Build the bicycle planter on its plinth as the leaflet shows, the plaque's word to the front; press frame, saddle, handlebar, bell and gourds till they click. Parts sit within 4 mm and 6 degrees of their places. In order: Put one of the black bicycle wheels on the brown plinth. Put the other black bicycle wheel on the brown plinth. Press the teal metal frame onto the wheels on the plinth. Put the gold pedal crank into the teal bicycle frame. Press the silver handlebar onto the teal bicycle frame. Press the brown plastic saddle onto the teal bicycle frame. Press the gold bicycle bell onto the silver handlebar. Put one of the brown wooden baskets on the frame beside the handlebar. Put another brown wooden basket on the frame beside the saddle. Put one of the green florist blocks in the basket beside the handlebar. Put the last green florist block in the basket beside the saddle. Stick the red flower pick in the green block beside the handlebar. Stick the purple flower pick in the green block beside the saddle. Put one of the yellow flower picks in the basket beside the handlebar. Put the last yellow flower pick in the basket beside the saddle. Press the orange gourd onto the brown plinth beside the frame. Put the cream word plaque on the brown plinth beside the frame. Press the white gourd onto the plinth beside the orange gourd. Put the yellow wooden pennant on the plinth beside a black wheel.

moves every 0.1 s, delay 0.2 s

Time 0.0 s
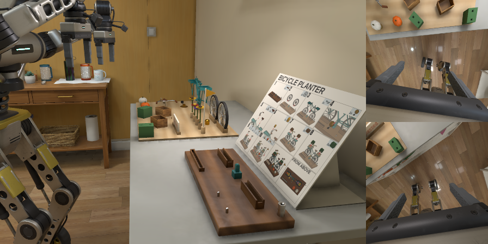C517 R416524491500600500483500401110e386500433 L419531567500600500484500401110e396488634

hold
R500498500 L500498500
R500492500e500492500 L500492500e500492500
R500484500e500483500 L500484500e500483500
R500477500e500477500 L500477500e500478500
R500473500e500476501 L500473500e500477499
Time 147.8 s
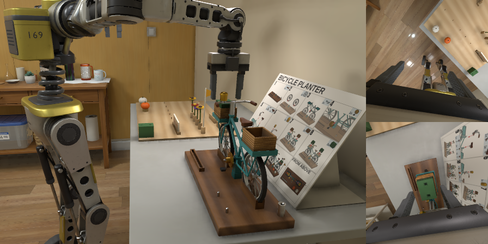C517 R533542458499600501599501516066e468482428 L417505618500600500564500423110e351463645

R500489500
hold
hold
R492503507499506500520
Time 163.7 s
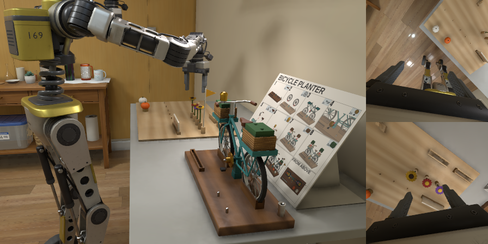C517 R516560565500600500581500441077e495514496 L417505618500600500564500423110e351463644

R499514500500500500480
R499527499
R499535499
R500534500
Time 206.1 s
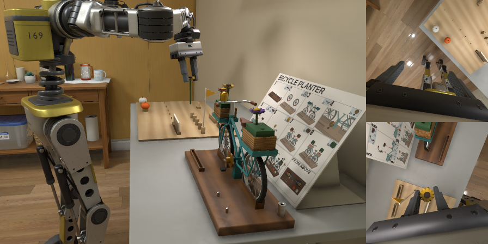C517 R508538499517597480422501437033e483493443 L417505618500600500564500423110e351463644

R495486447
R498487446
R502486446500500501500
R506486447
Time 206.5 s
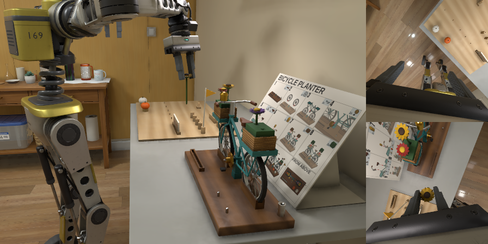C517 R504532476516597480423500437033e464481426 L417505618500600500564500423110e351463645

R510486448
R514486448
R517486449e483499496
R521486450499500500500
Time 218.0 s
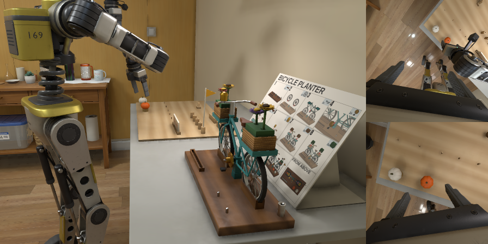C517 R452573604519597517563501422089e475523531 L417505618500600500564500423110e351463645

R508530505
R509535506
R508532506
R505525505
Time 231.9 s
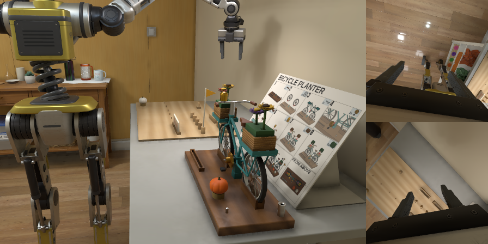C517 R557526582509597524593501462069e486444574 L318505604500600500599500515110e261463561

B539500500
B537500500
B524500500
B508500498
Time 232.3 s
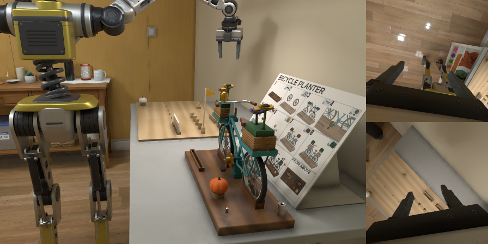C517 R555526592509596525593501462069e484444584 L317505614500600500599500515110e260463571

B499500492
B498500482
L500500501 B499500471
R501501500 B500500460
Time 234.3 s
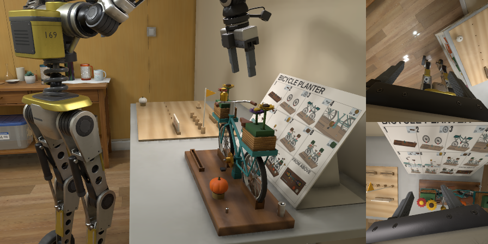C517 R544526456524596511539501408069e488444501 L390505641500600500581500441110e320463650

R501500501 L499500500 B500500470
B500500480
R500500501 B500500491
R500500502 L499500501
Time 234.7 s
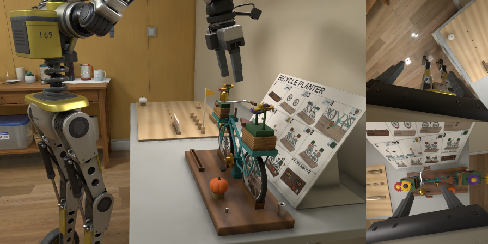C517 R532526437525596508528501404069e482444488 L403505638500600500573500432110e334463656

hold
hold
hold
hold
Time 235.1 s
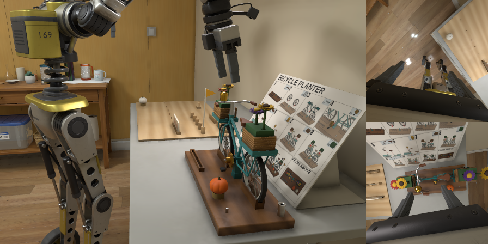C517 R531525435525596508526501403069e482444487 L404505638500600500572500431110e335463657

hold
R501501499499499499500
R503502497497497498500
R505503496496495497500
R506504495494493496500
R507505493492492495500
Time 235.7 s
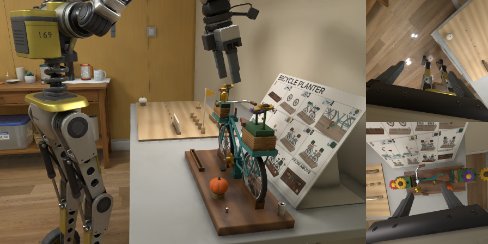C517 R531526434526596506528499404069e482444487 L404505638500600500572500431110e335463657

R508505491490491494500
R508506490488489493500
R508506489486488494500e499498500
R509505488484488495500e500499501
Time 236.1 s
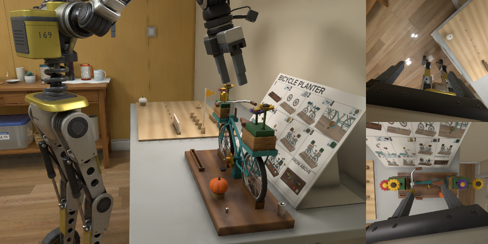C517 R534528431533595499538486409069e481444485 L404505638500600500572500431110e335463657

R508505487482487495500e498499499
R506505486480486496500e496498497
R504504485477486498500e496497497
R503503485476486501500e496497497
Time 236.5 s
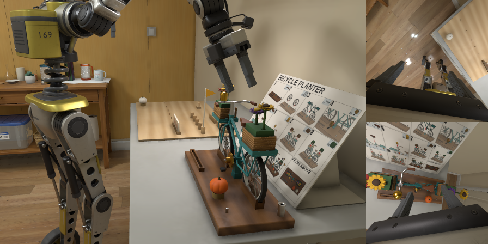C517 R537530427540591486550466421069e480443485 L404505638500600500572500431110e335463657

R500503486475486503500e496497496
R498502487474487505500e495497495
R496501489474489507500
R497500494476491508500e492498490
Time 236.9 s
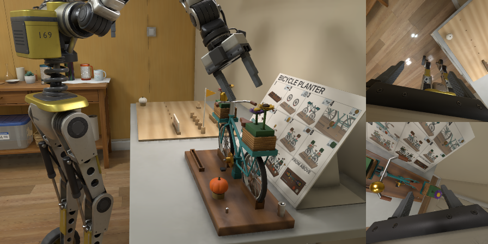C517 R539532420546581463565441452069e478442483 L404505638500600500572500431110e335463657

R499500501481494506500e488498483
R502503511490500503500e485500476
R507503522501506498500e483504472
R509504530509510497500e482507471
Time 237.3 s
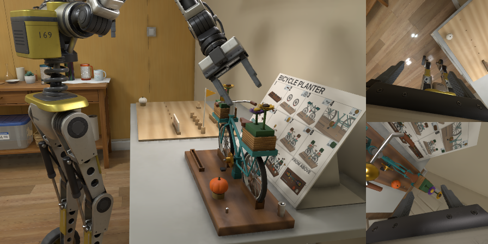C517 R537532417544570444576438482069e475441479 L404505638500600500572500431110e335463657

R508504536514510498500e483510471
R505503540517509500500e484512472
R503501545518507502500e485514474
R500500553520504505500e487516476
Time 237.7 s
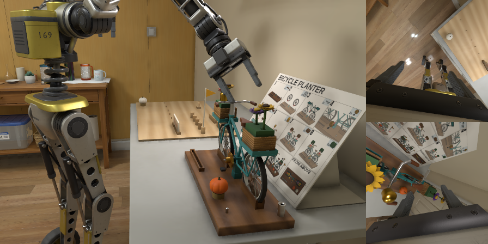C517 R541534429539574446572438468069e467444467 L404505638500600500572500431110e335463657

R498495559523501506500e488517478
R496488557522498507500e489517481
R494484555522495507500e491519483
R492480555522492507500e493520484
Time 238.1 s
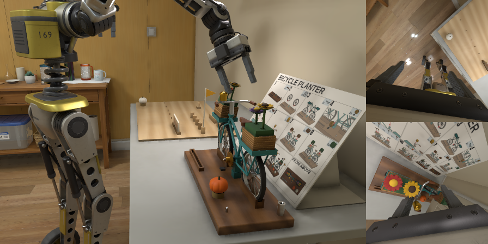C517 R541533450532589467572454447069e461450457 L404505638500600500572500431110e335463657

R490474552521490506500e494519486
R488471549520488505500e497518489
R487469544519487504500e497516491
R486469539517486503500e497515492
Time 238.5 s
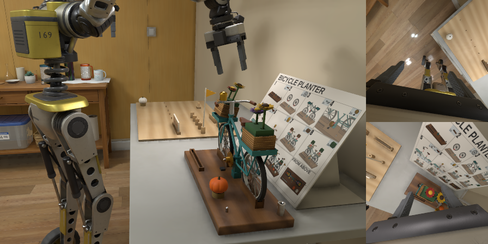C517 R539526471526597496580476445069e458458450 L404505638500600500572500431110e335463657

R485469533515486502500e500515494
R484470527513486502500e500513495
R485473522512487501500e500511496
R486477518510489500500e500509497
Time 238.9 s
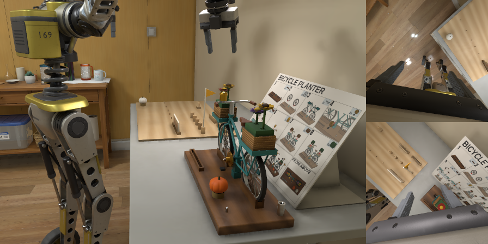C517 R532511491518594529592495460069e456464446 L404505638500600500572500431110e335463657

R488480514508491500500e500507498
R491484510506492500500e499506498
R494489507504494499500e501505499
R496495503
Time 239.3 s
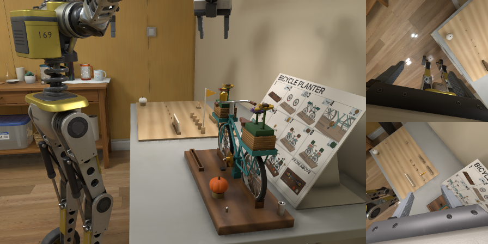C517 R526500499511589545597500476069e456468445 L404505638500600500572500431110e335463657

R498499501501499500500
R500500500
hold
hold
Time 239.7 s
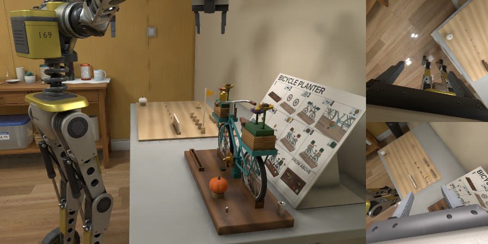C517 R524497501509587549598500482069e456470445 L404505638500600500572500431110e335463657

R494514509495499501481
R488528519489497502500
R484538527486495502500
R482541529485495502500
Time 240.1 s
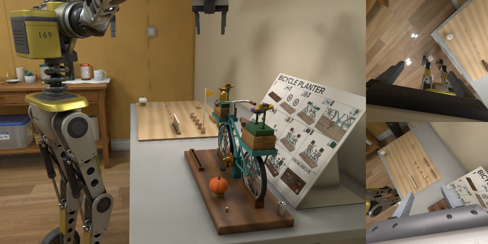C517 R523499502508588547598500482060e457469445 L404505638500600500572500431110e335463657

R481542529484495502500
R481542529483495501500
R482542530483495501500
R482541530484495500500
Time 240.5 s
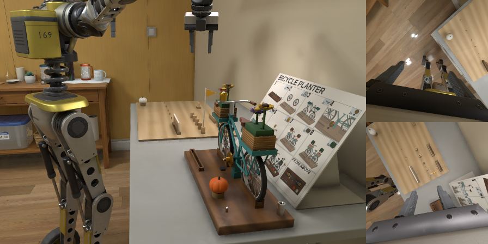C517 R516516514503596527599500489050e464469449 L404505638500600500572500431110e335463657

R482541530484495500500
R482541529484495500500
R483541529484495500500
R483541530484495500500e524557553
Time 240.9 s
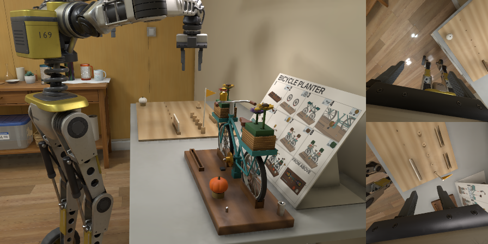C517 R509534527500600502600500497050e481483460 L404505638500600500572500431110e335463657

R482540531484495499500e519540556
R483540531484494498500e515527556
R483540531484494498500e512519557
R483539530484495498500e508514557
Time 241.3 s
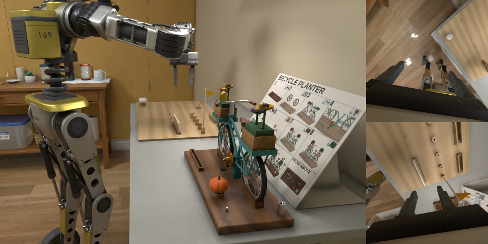C517 R501552540501598478600500504050e492507481 L404505638500600500572500431110e335463657

R485535526485495498500e505507553
R487529522488496499500e501504545
R493516513494498499500e500502526
R497506504
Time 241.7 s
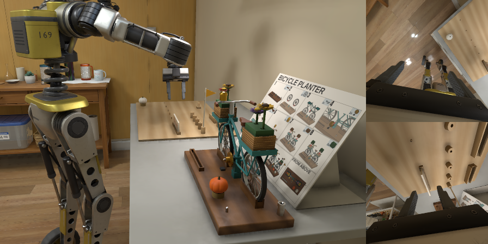C517 R495567551505591458599500511050e496514505 L404505638500600500572500431110e335463657

hold
hold
R500511493500499501480e501496495
R500523486500498501500e502494492
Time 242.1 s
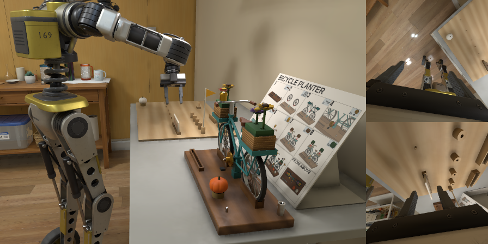C517 R493573556507587451599500514050e496514512 L404505638500600500572500431110e335463657

R502530482e502494490
R502529483
R502523486
R501517490
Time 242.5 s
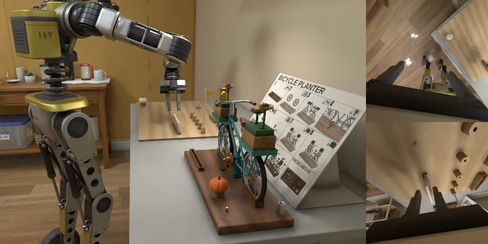C517 R493579552507587451599501515030e497513509 L404505638500600500572500431110e335463657

R501509495
hold
hold
R500499500500499500470
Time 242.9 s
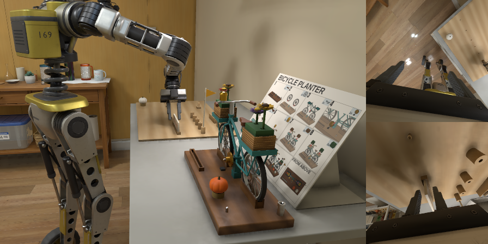C517 R494588546507587451599500515030e496514507 L404505638500600500572500431110e335463657

hold
R500500500500500500500
hold
R500499500
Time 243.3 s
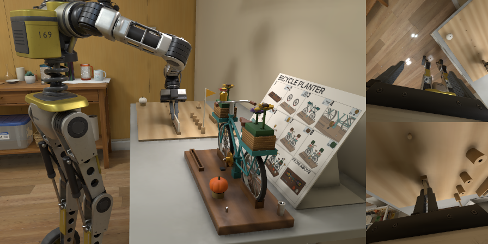C517 R494588546508587451599500516005e496514506 L404505638500600500572500431110e335463657

R500494500
R500488500
R500482500
R500480500
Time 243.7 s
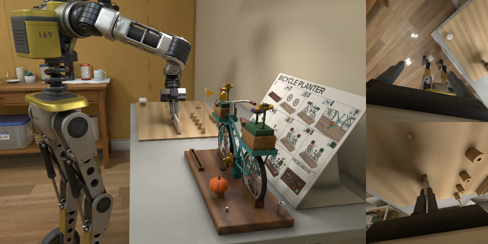C517 R494587546508587451599500516005e496514506 L404505638500600500572500431110e335463657

R500487500
R500495500
hold
hold
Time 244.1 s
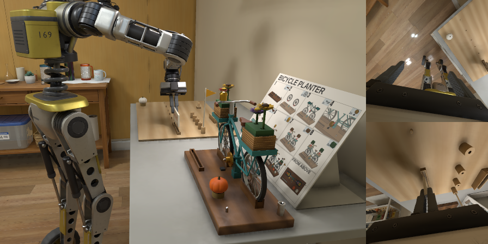C517 R494580546508587451599500516005e497511505 L404505638500600500572500431110e335463657

R503499486
R507498471
R509497458
R510496452
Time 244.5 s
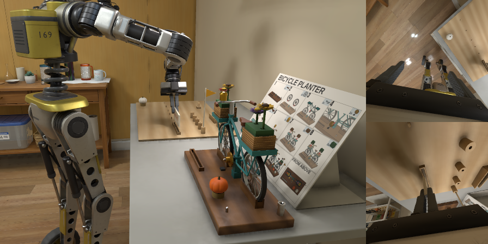C517 R495580543508587451599500516005e497511503 L404505638500600500572500431110e335463657

R511495449499500500500
R511495449
R511495449
R511495449
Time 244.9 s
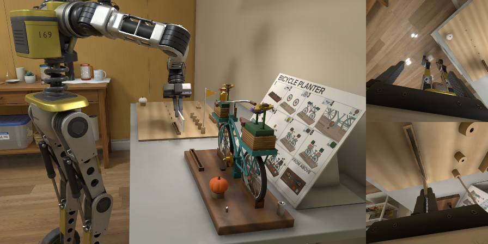C517 R499578522508587451599500516005e494504485 L404505638500600500572500431110e335463657

R511495449499500500500
R511495449
R511495449499501499500
R511495449
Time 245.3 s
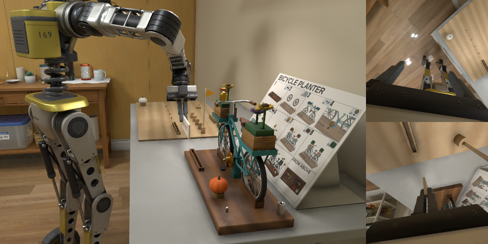C517 R503576500508586450599501516005e487495467 L404505638500600500572500431110e335463657

R511495449
R511496450e476482478
R510500453e479487483
R509505459
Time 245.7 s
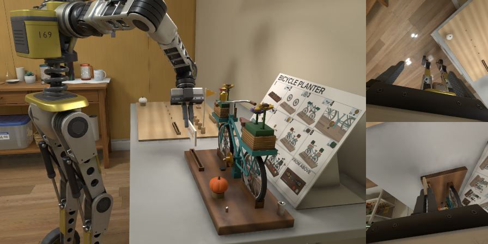C517 R507574478508586450599500515005e477485456 L404505638500600500572500431110e335463657

R506512472499500500500
R503516487
R501512497
R500504500
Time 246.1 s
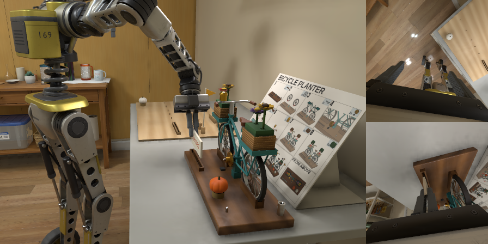C517 R510577463508586449599500515005e471481451 L404505638500600500572500431110e335463657

hold
hold
R500500500
R500502499497500499500
R499504498494500498500
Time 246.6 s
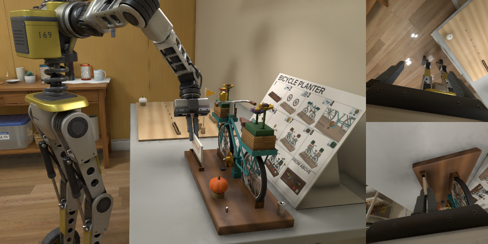C517 R510579463508586449599500515005e472482452 L404505638500600500572500431110e335463657

R499505498494499499500
R500505499
R500505499499500500500
R500505500
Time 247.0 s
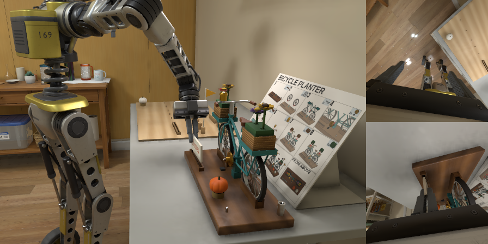C517 R510581462509582444599499516005e474484453 L404505638500600500572500431110e335463657

R500504501
R499502504
R499501505
R499501503503500500500
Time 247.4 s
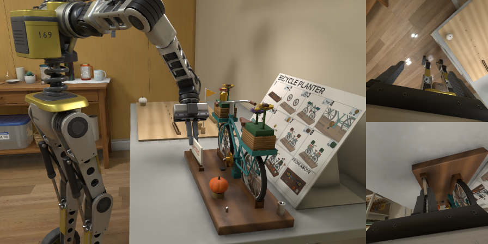C517 R510583462509582443599500516005e475485454 L404505638500600500572500431110e335463657

R500502501507500501500
R500503501507500501500
R500503501504500501500
R500504501
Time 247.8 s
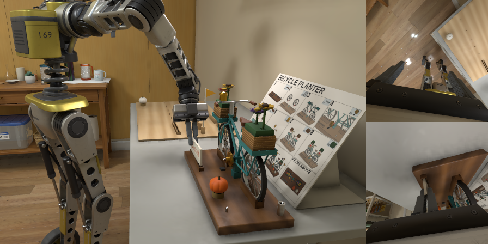C517 R510583463509583445599499515005e475484454 L404505638500600500572500431110e335463657

R500505501
R500504501
hold
hold
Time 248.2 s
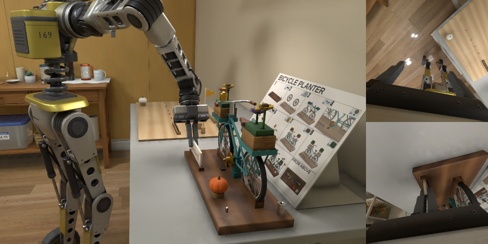C517 R510585462508586449599499515005e475484454 L404505638500600500572500431110e335463657

hold
R500500500500500500500
hold
hold
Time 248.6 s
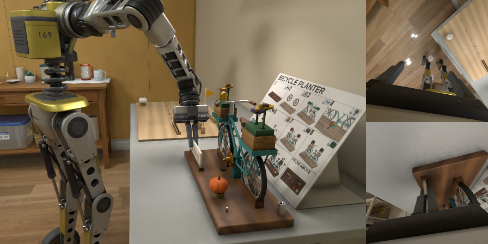C517 R510585462508586449599499515005e475484454 L404505638500600500572500431110e335463657

hold
R500500500500500500525
hold
hold
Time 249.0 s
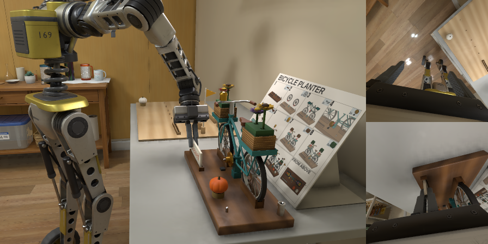C517 R510585462508586449599499515005e475484454 L404505638500600500572500431110e335463657

hold
hold
R500496503501500500500
R499491506
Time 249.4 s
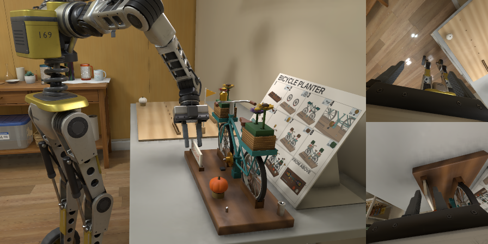C517 R510585462508586449599499515030e475484454 L404505638500600500572500431110e335463657

R498483510
R498477513
R498474510
R499475505
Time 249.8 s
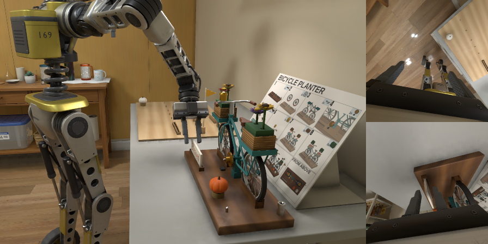C517 R510582464508586450599499515030e473483453 L404505638500600500572500431110e335463657

R500483502
R500493501
hold
hold
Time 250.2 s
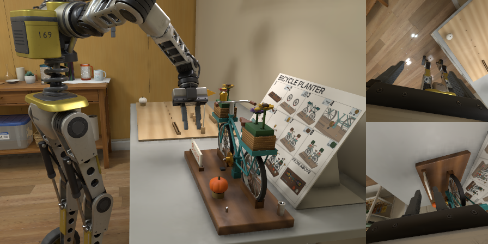C517 R509571468509586450599499515030e470480450 L404505638500600500572500431110e335463657

R500486500
R501470500
R501459499
R500454499e480491489
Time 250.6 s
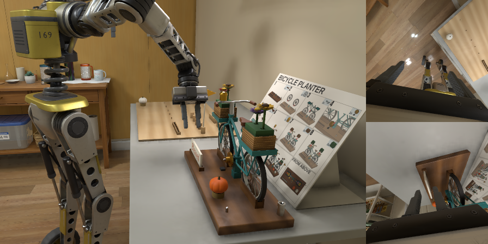C517 R509570468508586450599499515030e469479450 L404505638500600500572500431110e335463657

R500452499e480493490
R500452499e483494492
R500452499e486495494
R500452500e489497495
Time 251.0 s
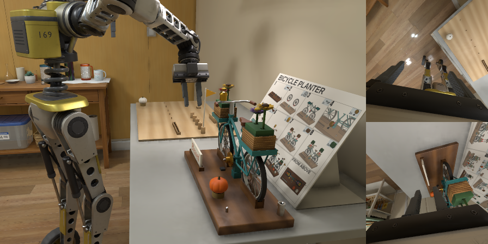C517 R509550468509586450599499515030e460474446 L404505638500600500572500431110e335463657

R500458500e492496497
R500466499e495489501
R501481499e498489502
hold
